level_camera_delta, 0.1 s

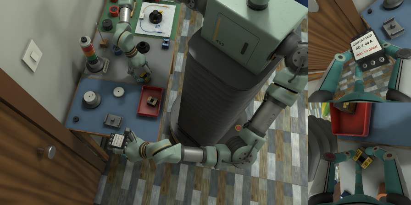R -78 1115 647, 39 87 -32, -67 50 55, 34, tips 0 -21 143, 25 10 145, -25 11 145. L -183 1015 253, -76 61 20, 26 0 97, 32, tips 0 57 146, 4 -6 146, -5 -6 146. Base. Camera 1146, -3 91 41, 100 3 0

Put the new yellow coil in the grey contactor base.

R500499500500500500484t500501500i489497497m511497497 L500499500500500500514t500447483i457528440m543528439 B500500500
